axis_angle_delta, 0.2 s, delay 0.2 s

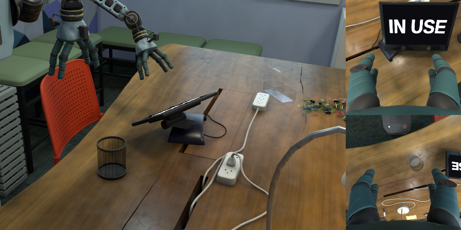R 465 94 375, 0 0 -100, 0 100 0, 112, tips 19 -66 131, 19 66 131, -19 66 131, -19 -66 131. L 370 588 208, 61 -7 -79, -12 -99 0, 112, tips 18 66 131, 19 -66 131, -19 -66 131, -19 66 131. Camera 1339 -664 779, -52 74 -43, 81 59 4

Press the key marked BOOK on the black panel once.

done
